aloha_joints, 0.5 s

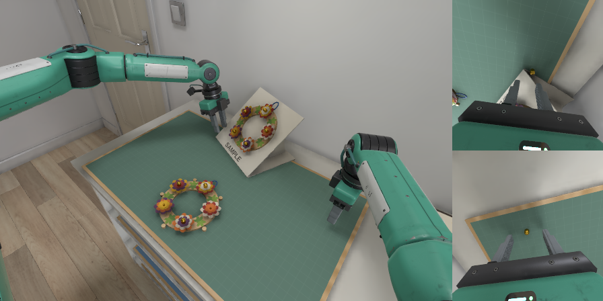R joints 83 31 -93 63 -92 82 -60, 741 -264 51, 0 0 -100, -100 -4 0, 64. L joints 86 30 -96 58 103 -72 -56, 766 222 66, 5 -25 -97, 99 14 2, 34. Torso joints 612. Base. Camera 266 -315 574, 53 54 -65, 72 -70 1
[1.497, 0.521, -1.680, 1.020, 1.796, -1.254, -0.976, 0.31, 1.455, 0.546, -1.615, 1.101, -1.614, 1.429, -1.047, 0.58, 0.612, 0.000, 0.000, 0.000]

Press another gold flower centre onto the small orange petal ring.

[1.472, 0.487, -1.675, 0.928, 1.805, -1.287, -1.105, 0.27, 1.455, 0.538, -1.615, 1.088, -1.612, 1.432, -1.053, 0.58, 0.611, 0.000, 0.000, -0.001]
